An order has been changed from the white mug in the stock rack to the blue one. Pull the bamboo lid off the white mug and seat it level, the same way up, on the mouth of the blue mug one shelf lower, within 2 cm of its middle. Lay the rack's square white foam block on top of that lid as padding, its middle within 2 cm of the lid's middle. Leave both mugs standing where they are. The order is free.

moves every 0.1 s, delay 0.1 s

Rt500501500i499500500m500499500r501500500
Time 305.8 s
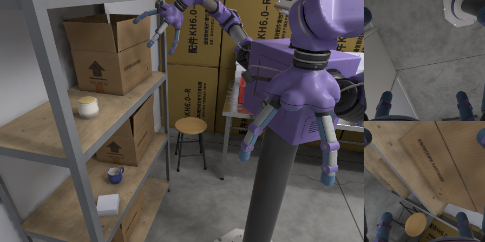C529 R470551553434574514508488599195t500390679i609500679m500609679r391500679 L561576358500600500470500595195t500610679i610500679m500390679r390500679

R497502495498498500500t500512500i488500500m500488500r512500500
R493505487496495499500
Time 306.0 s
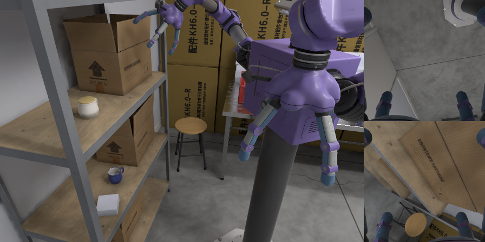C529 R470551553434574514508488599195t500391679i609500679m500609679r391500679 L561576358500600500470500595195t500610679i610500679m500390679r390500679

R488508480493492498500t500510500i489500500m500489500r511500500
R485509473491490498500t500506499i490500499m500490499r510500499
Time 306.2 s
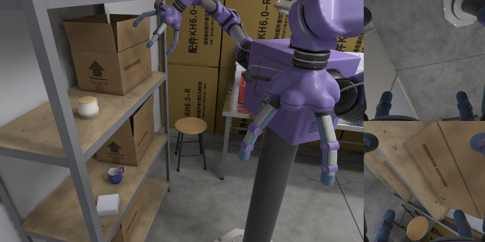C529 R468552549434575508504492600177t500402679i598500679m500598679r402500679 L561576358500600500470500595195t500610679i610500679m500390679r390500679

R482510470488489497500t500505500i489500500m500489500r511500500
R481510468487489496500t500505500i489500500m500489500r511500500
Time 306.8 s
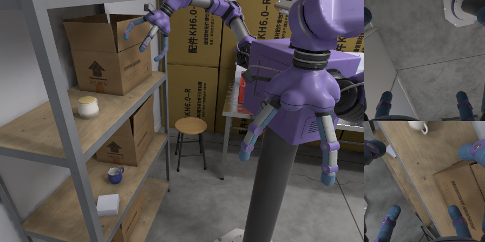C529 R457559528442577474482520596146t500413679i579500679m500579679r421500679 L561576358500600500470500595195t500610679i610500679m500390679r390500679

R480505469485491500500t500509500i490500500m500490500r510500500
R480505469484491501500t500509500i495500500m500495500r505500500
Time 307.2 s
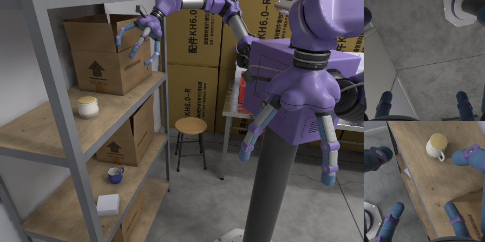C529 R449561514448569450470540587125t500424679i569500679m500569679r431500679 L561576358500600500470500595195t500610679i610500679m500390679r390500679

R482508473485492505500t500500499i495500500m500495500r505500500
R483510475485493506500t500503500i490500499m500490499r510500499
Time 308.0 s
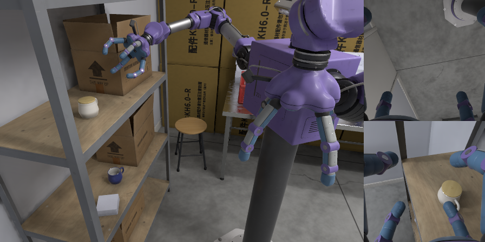C529 R435569497447530421449563558114t500433679i566500679m500566679r434500679 L561576358500600500470500595195t500610679i610500679m500390679r390500679

R489513501487507506500
R493509502492506503500
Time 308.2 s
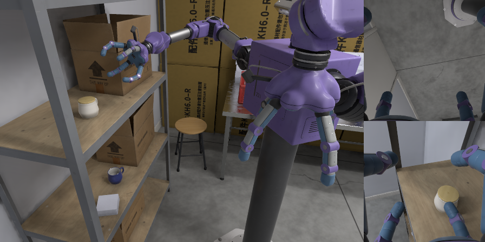C529 R432572497441518421448567554115t500433679i568500679m500568679r432500679 L561576358500600500470500595195t500610679i610500679m500390679r390500679

R496505501496504502500
R498504501497503501500
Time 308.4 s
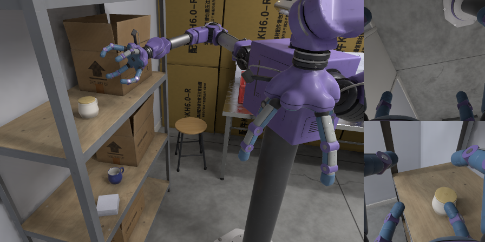C529 R431573498438513423449568552115t500433679i568500679m500568679r432500679 L561576358500600500470500595195t500610679i610500679m500390679r390500679

R497505502496503500500
R497504502496504501500
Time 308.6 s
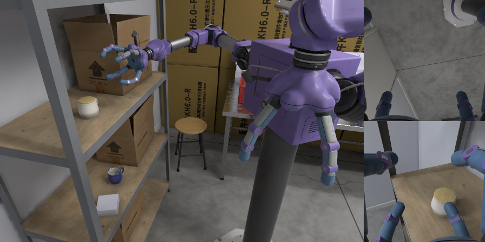C529 R430574498436511424449569552115t500433679i568500679m500568679r432500679 L561576358500600500470500595195t500610679i610500679m500390679r390500679

R498503501496504501500
R498503501496503501500
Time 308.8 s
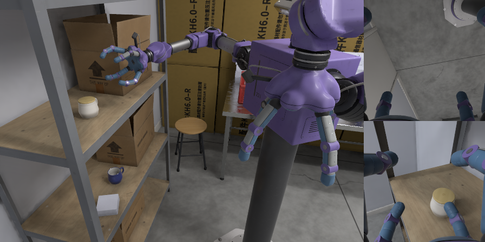C529 R429574498434508425450570551115t500433679i568500679m500568679r432500679 L561576358500600500470500595195t500610679i610500679m500390679r390500679

R497503502496503501500
R497503502497503500500
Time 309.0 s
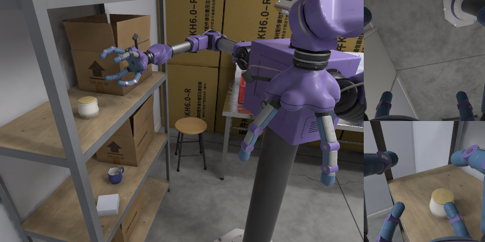C529 R429575499432505426451571550115t500433679i568500679m500568679r432500679 L561576358500600500470500595195t500610679i610500679m500390679r390500679

R498503502497503500500
R499503501497503500500
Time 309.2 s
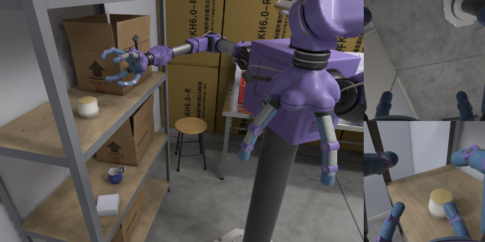C529 R428575499431504428452573549115t500433679i568500679m500568679r432500679 L561576358500600500470500595195t500610679i610500679m500390679r390500679

R498503502497504500500
R498503502497504499500
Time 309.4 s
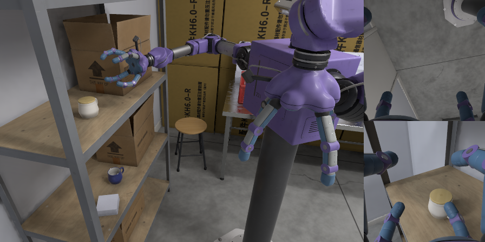C529 R428576500429502430453574549115t500433679i568500679m500568679r432500679 L561576358500600500470500595195t500610679i610500679m500390679r390500679

R499503502497503499500
R498503502497503500500
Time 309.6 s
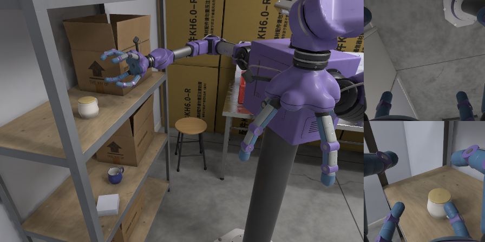C529 R427577500427501432455575548115t500433679i568500679m500568679r432500679 L561576358500600500470500595195t500610679i610500679m500390679r390500679

R498502503497504500500
R497503503497504500500
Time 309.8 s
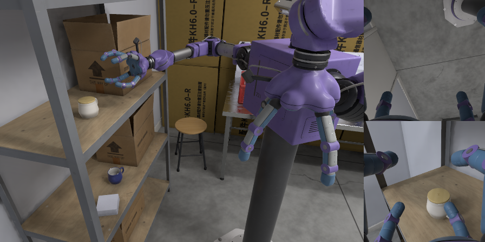C529 R427577501425499433456576548115t500433679i568500679m500568679r432500679 L561576358500600500470500595195t500610679i610500679m500390679r390500679

R498504501497503499500
R496507500495505498500
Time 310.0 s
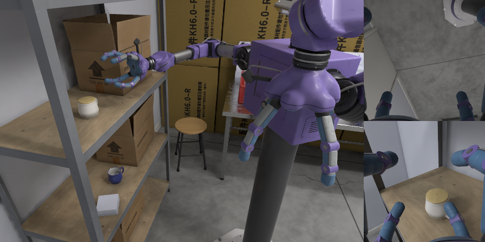C529 R426578502424498435458578547115t500433679i568500679m500568679r432500679 L561576358500600500470500595195t500610679i610500679m500390679r390500679

R494508500493509497500
R493509500492511495500
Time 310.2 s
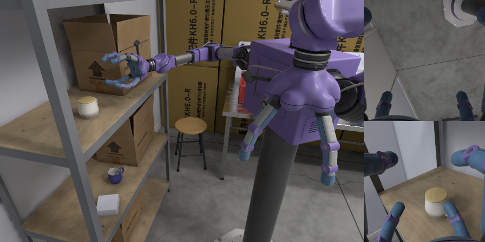C529 R426579502421496439461580545115t500433679i568500679m500568679r432500679 L561576358500600500470500595195t500610679i610500679m500390679r390500679

R493511497491511493500
R493511496492511492500
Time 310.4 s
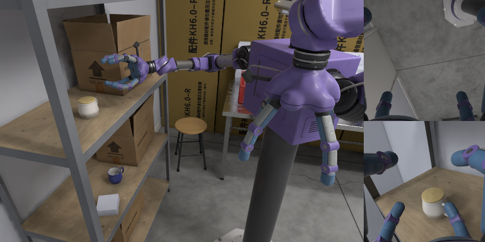C529 R424581503416496445467584544115t500433679i568500679m500568679r432500679 L561576358500600500470500595195t500610679i610500679m500390679r390500679

R491508496493511492500
R490506495495510492500
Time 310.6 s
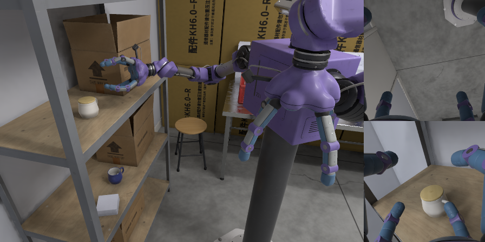C529 R422583502412498452476588541115t500433679i568500679m500568679r432500679 L561576358500600500470500595195t500610679i610500679m500390679r390500679

R490505494496510492500
R489503494498509491500
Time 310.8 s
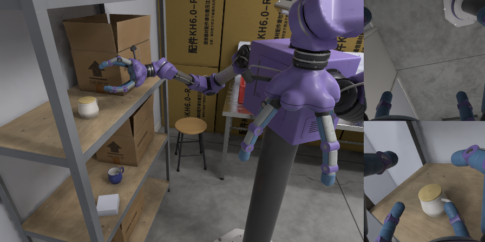C529 R420584501409502458484591539115t500433679i568500679m500568679r432500679 L561576358500600500470500595195t500610679i610500679m500390679r390500679

R488502494500509490500
R487502494501508490500
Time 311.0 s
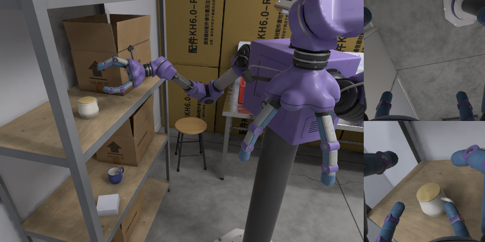C529 R417585500407508464493592539115t500433679i568500679m500568679r432500679 L561576358500600500470500595195t500610679i610500679m500390679r390500679

R486502495502508490500
R486501495504508489500
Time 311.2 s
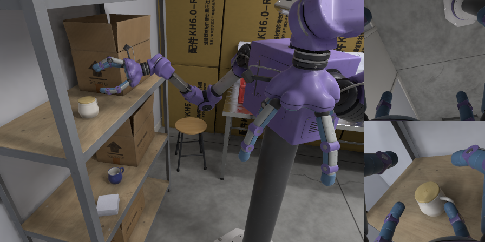C529 R414586499406515469502592540115t500433679i568500679m500568679r432500679 L561576358500600500470500595195t500610679i610500679m500390679r390500679

R486500494505508488500
R486500494505508488500
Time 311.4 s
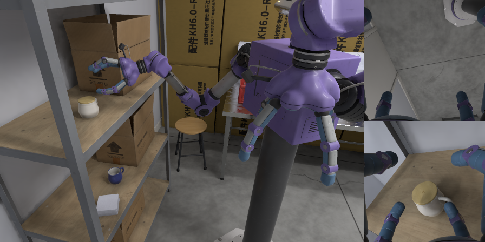C529 R411586498406524475512590542115t500433679i568500679m500568679r432500679 L561576358500600500470500595195t500610679i610500679m500390679r390500679

R486500494506508487500
R486499494508509486500
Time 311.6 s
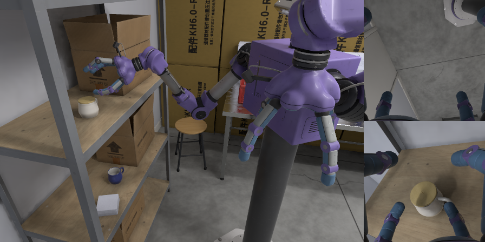C529 R408587497408533481522587545115t500433679i568500679m500568679r432500679 L561576358500600500470500595195t500610679i610500679m500390679r390500679

R486497493510509484500
R486496492511509483500
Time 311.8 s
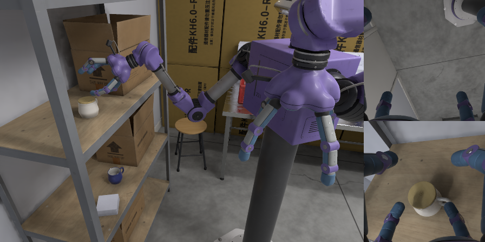C529 R405587495411544488534581549116t500433679i568500679m500568679r432500679 L561576358500600500470500595195t500610679i610500679m500390679r390500679

R486495492513510482500
R487494492514511482500
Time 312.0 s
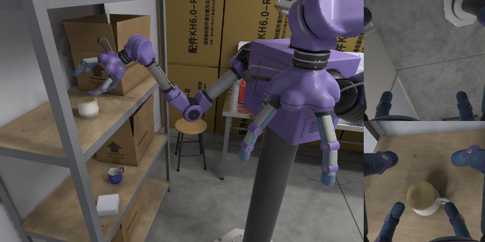C529 R403587494417556498546571553116t500433679i568500679m500568679r432500679 L561576358500600500470500595195t500610679i610500679m500390679r390500679

R490493494513510486500
R493495497510508490500
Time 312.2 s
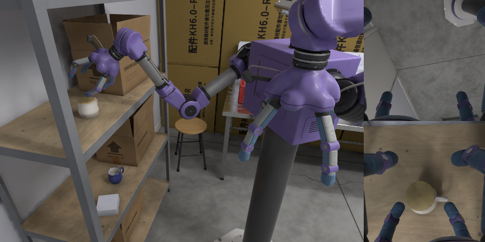C529 R400586492425566509559559556116t500433679i568500679m500568679r432500679 L561576358500600500470500595195t500610679i610500679m500390679r390500679

R496498500505505495500
R498499501
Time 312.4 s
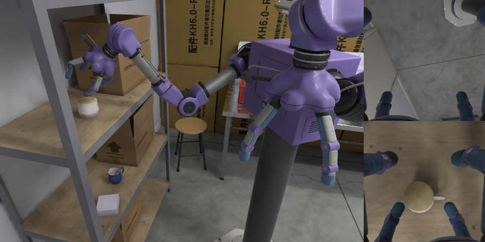C529 R399585492430569517565551556116t500433679i568500679m500568679r432500679 L561576358500600500470500595195t500610679i610500679m500390679r390500679

hold
R500500501500500500500
hold
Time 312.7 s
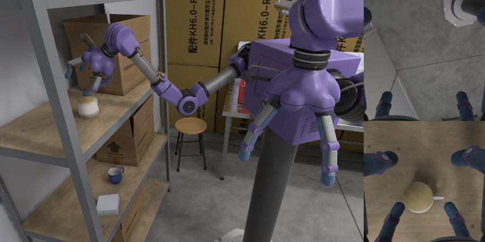C529 R399585492430570518565551556116t500433679i568500679m500568679r432500679 L561576358500600500470500595195t500610679i610500679m500390679r390500679

hold
R494506499501506500500
R488513497501512500500
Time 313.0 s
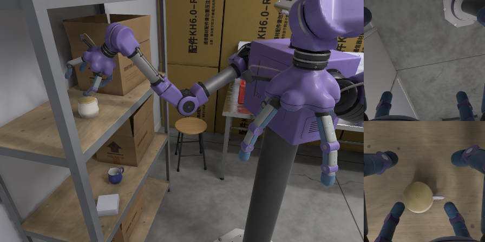C529 R399585492430570518565551556116t500433679i568500679m500568679r432500679 L561576358500600500470500595195t500610679i610500679m500390679r390500679

R486519495500514500500
R488521496500514501500
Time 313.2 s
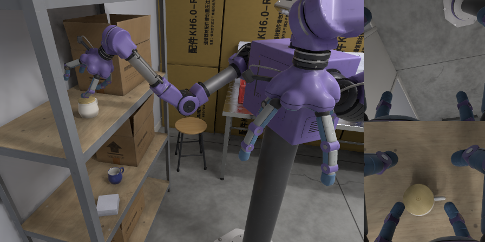C529 R397587492433570524570550550116t500433679i568500679m500568679r432500679 L561576358500600500470500595195t500610679i610500679m500390679r390500679

R492520498501509501500
R496516499500504501500
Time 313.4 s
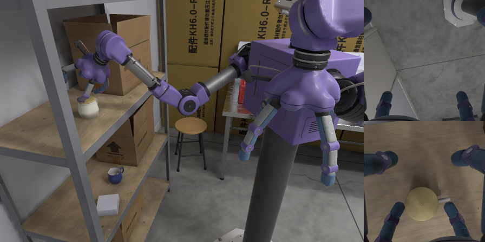C529 R394592491435570531575551543116t500433679i568500679m500568679r432500679 L561576358500600500470500595195t500610679i610500679m500390679r390500679

R499509500500502500500
hold
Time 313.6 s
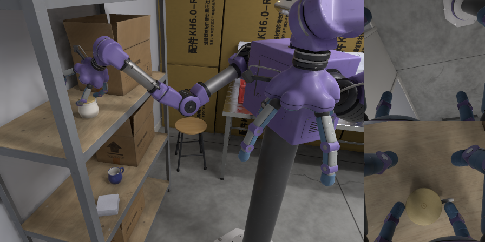C529 R393595491436569533576551540116t500433679i568500679m500568679r432500679 L561576358500600500470500595195t500610679i610500679m500390679r390500679

hold
Rt500505500i495500500m500495500r505500500
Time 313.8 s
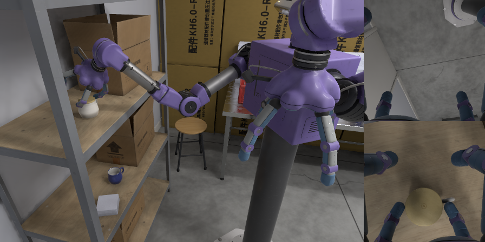C529 R393596491437569534577551539116t500433679i568500679m500568679r432500679 L561576358500600500470500595195t500610679i610500679m500390679r390500679

hold
Rt500505500
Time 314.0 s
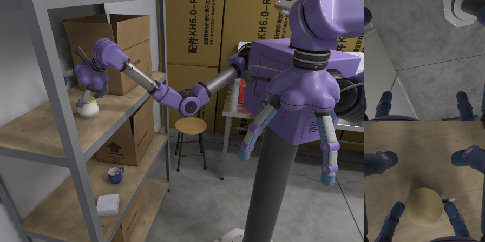C529 R393596491437569534577551539114t500433679i567500679m500567679r433500679 L561576358500600500470500595195t500610679i610500679m500390679r390500679

Rt500504500i495500500m500495500r505500500
Rt500501500i498500500m500497500r503500500
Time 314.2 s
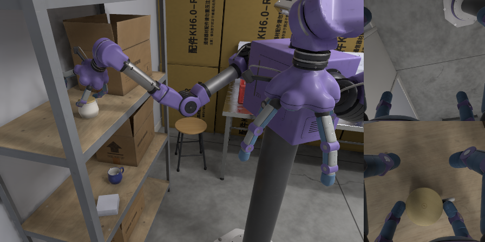C529 R393596491437569534577551540107t500437679i564500679m500564679r436500679 L561576358500600500470500595195t500610679i610500679m500390679r390500679

Rt500504499i494500499m500493499r507500499
Rt500506498i490500498m500489498r511501498
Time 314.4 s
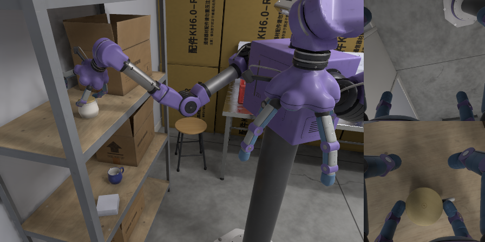C529 R393596491437569534577551540104t500439679i562500679m500563679r437499679 L561576358500600500470500595195t500610679i610500679m500390679r390500679

Rt500507498i490500498m499489498r512501498
Rt500508499i490500499m498487498r513502498
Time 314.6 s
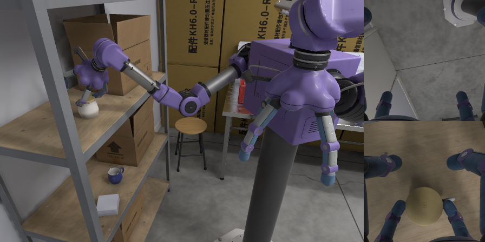C529 R393596491437569534577551540100t500442678i558500678m502561678r439498678 L561576358500600500470500595195t500610679i610500679m500390679r390500679

R500498500t500496502i506500502m497501501r500503501
R500495500m496501501r499505501
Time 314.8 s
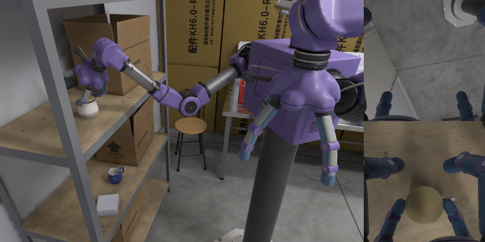C529 R393596491437569534577551540093t500446677i552500677m503559678r441496678 L561576358500600500470500595195t500610679i610500679m500390679r390500679

R500492500m495502501r498506501
R500490500m495500500
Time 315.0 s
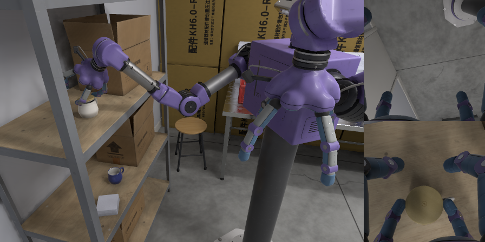C529 R393595491437569534577551540099t500442679i556500679m502561679r439498679 L561576358500600500470500595195t500610679i610500679m500390679r390500679

R500487500m496498500r502504500
R500486500
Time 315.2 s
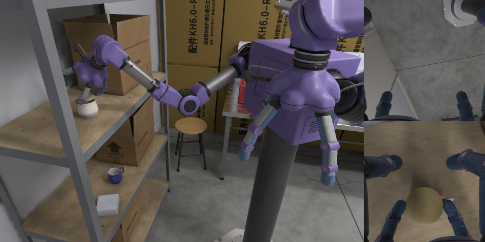C529 R393593491437569534577551540102t500440679i559500679m501562679r437500679 L561576358500600500470500595195t500610679i610500679m500390679r390500679

R500490500m497496500r504503500
Rm497495500r505503499
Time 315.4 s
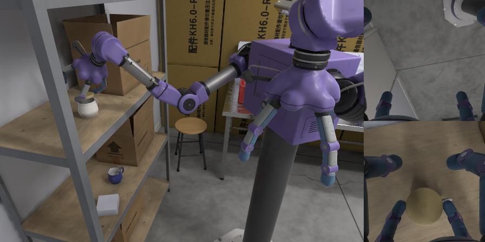C529 R393590491437569534577551540103t500440679i560500679m500563679r437500680 L561576358500600500470500595195t500610679i610500679m500390679r390500679

hold
Rm497494499r506502499
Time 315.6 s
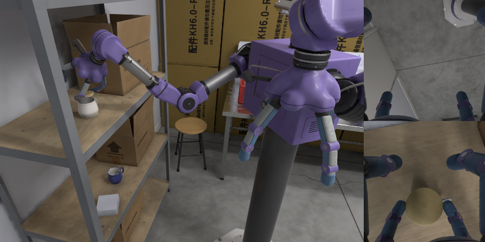C529 R393589491437569534577551540103t500440679i560500679m500563680r437500680 L561576358500600500470500595195t500610679i610500679m500390679r390500679

Rm497493499r506502499
R502500500r507502499
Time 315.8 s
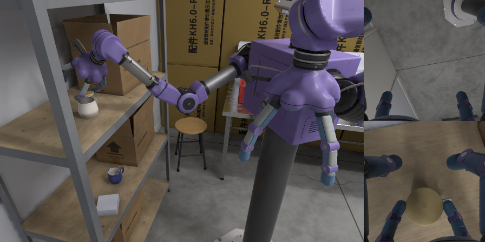C529 R393589491437569534577551540103t500440679i560500679m500563680r438500679 L561576358500600500470500595195t500610679i610500679m500390679r390500679

R511497500499498500500m498493499
R521495500499497500500m498493499
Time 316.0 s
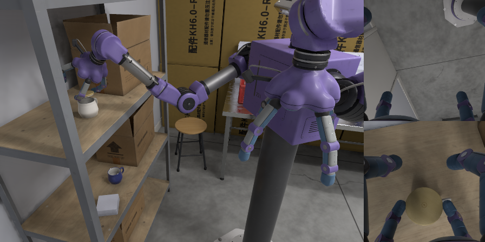C529 R393589491437569534577551540102t500440679i560500679m500562680r438499679 L561576358500600500470500595195t500610679i610500679m500390679r390500679

R531498502498495500500m497492498r507504498
R538503506498493500500r508504498
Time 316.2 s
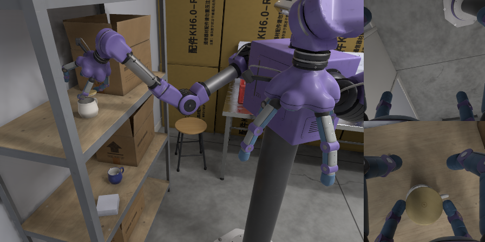C529 R398588491436570532575551541102t500440679i560500679m501562679r438499679 L561576358500600500470500595195t500610679i610500679m500390679r390500679

R544507510498492500500
R547511512499491500500
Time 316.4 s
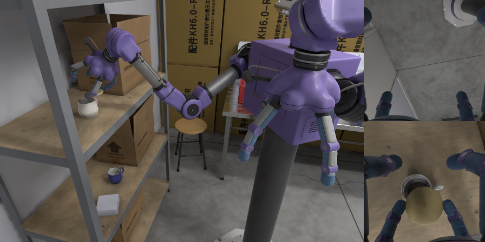C529 R406588492433570527573552544101t500440679i560500679m501561679r439499679 L561576358500600500470500595195t500610679i610500679m500390679r390500679

R550514514499491500500m496492499
R552518516500491500500r508505499
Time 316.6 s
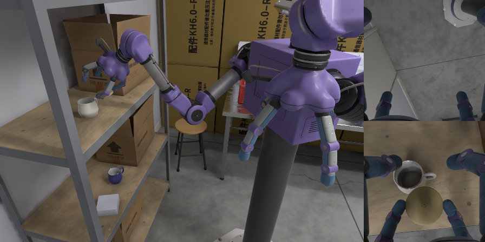C529 R416590494431569522569554549101t500440679i560500679m501561679r439499679 L561576358500600500470500595195t500610679i610500679m500390679r390500679

R553522518501492499500m495492499
R553526518501494498500
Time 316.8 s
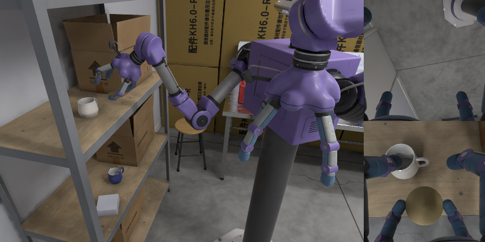C529 R427594498429568517565555553101t500440679i560500679m501560679r439499679 L561576358500600500470500595195t500610679i610500679m500390679r390500679

R550531517501496497500m494492498
R547537515501498495500r509506499
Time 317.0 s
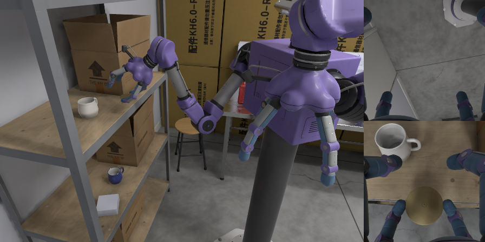C529 R438599502428568514562554557101t500440679i560500679m501560679r439499679 L561576358500600500470500595195t500610679i610500679m500390679r390500679

R542543513500500493500
R537549511499502493500
